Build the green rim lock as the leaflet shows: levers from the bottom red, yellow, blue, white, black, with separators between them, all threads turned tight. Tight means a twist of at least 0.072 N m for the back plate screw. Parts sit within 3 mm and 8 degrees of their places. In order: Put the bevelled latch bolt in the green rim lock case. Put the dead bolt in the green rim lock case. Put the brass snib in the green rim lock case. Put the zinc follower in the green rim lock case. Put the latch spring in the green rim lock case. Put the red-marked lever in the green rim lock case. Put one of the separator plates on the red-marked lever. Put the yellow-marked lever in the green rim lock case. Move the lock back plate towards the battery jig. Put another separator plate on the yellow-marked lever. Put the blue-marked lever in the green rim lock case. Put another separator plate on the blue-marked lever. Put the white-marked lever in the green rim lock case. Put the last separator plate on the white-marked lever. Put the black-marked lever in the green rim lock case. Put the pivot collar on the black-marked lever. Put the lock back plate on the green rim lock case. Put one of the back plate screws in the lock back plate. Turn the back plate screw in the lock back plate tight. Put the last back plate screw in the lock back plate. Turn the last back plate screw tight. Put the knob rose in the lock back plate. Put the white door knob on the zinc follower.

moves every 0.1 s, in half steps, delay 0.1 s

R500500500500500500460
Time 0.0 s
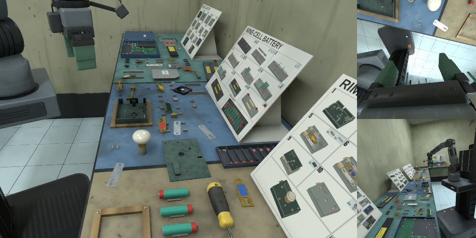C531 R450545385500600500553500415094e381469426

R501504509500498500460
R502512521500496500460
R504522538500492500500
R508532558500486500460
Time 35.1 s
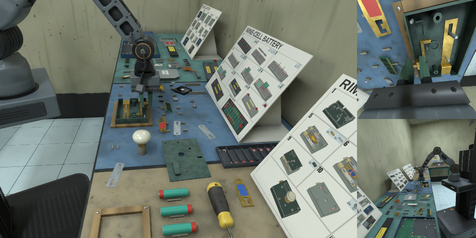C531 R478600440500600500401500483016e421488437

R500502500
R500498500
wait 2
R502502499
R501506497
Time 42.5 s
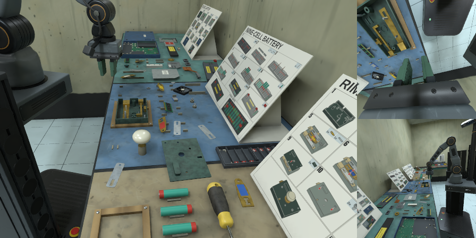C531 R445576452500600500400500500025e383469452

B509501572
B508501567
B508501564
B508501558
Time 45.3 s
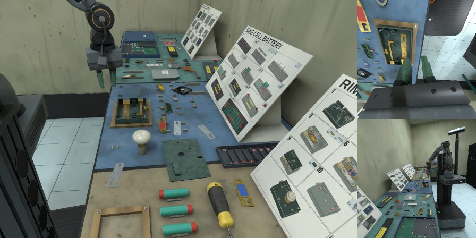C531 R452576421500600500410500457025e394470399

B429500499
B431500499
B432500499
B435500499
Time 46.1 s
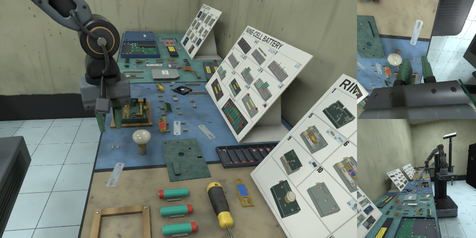C531 R468576364500600500409500458025e410470342

B455500499
B460500499
B465500500
B471500500
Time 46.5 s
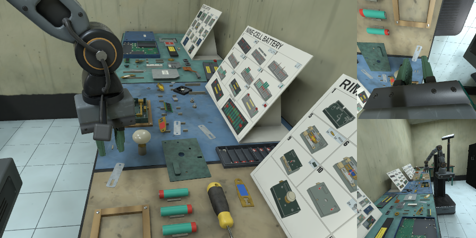C531 R473576345500600500409500458025e416470322

B477500500
B485500500
B492500500
B496500496
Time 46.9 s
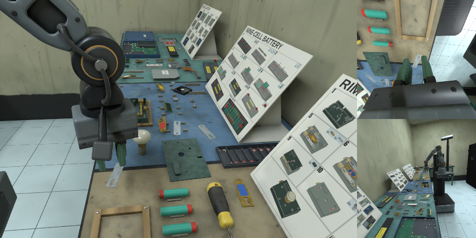C531 R475576336500600500409500458025e418470312

B496500484
B492501466
R501500497500502500500 B488501450
B485501443
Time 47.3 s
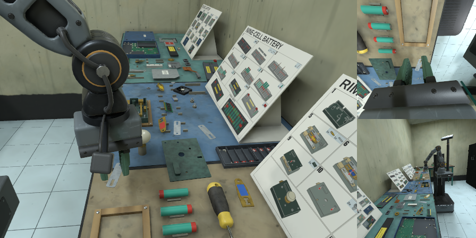C531 R479576329500600500407500464025e420470309

B485501442
B487501448
B490501462
B494501481
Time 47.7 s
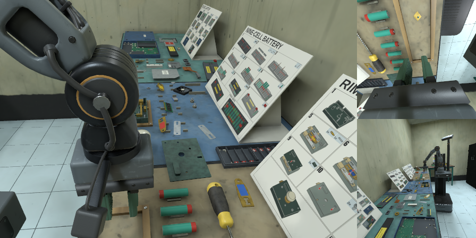C531 R486576310500600500402500481025e424470300

hold
R499500503
hold
hold
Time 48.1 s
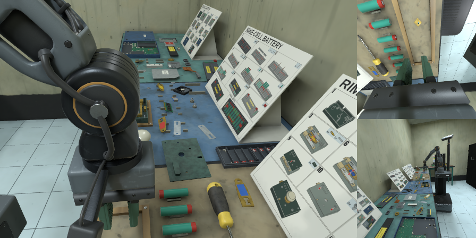C531 R486576308500600500401500483025e425470298

R501500497 B500500500
R505502487
R510506472
R517512447
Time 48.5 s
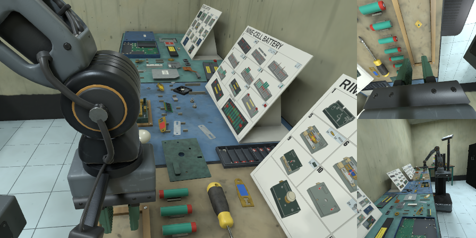C531 R487577306500600500401500483025e425470298

R524516425
R530518409
R534520397
R537522390
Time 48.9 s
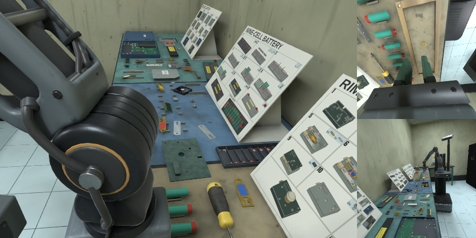C531 R493580288500600501401500483025e431471294

R535522392
R535522392497498499500
R535522392
R536524389
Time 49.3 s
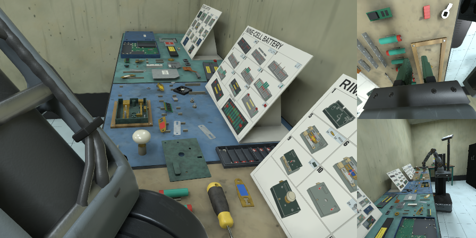C531 R501585264500600500402500482025e442476285

R537522390
R535522392
R535522394500498500500
R531520407
